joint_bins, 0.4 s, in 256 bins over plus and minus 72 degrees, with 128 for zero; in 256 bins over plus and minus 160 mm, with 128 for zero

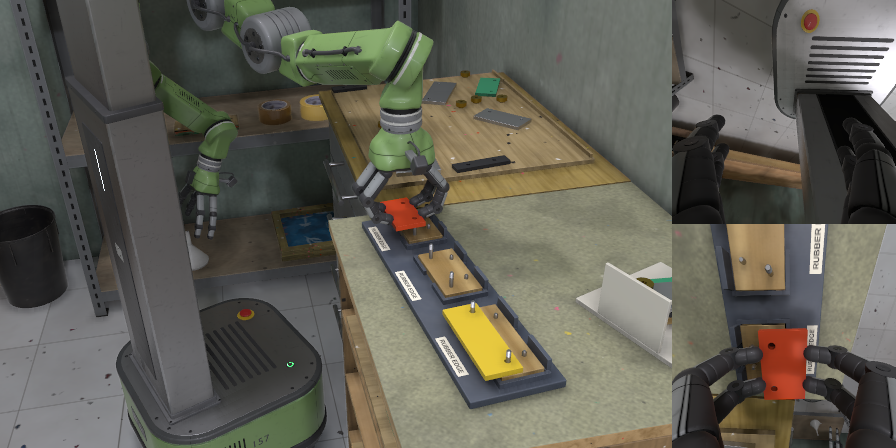R joints 84 -16 79 41 133 130 -113, 126 -620 912, 0 0 -100, -96 30 0, 39, tips 18 -28 131, 18 27 130, -18 27 130, -18 -28 130. L joints -6 -33 16 62 159 82 -109, 59 189 552, -42 0 -91, 0 -100 0, 126, tips 18 74 147, 18 -74 147, -18 -74 147, -18 74 147. Torso joints 749. Base. Camera -452 -1395 1465, 44 74 -50, 84 -53 -5

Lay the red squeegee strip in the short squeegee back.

128 128 127 128 129 127 129 49 128 128 128 128 128 128 128 128 128 128 128 128 128 128 128 128 128 128 128 255 128 128 128 128 128 128 128 128 128 128 128 128 128 128 128 128
